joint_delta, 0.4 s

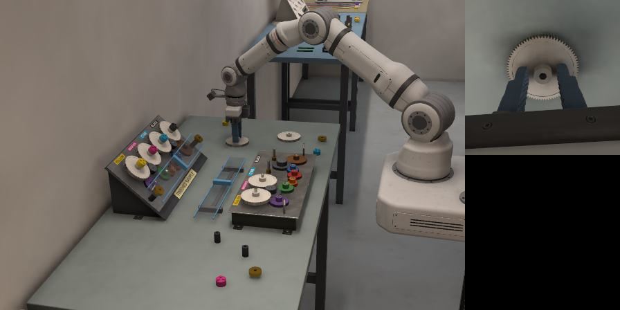R joints 21 53 74 0 53 -24, 674 -243 23, 0 0 -100, 4 -100 0, 32. Torso joints 503. Base. Camera 105 1619 823, 28 -87 -41, -96 -29 -3

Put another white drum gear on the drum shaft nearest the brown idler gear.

R500499501500500500468
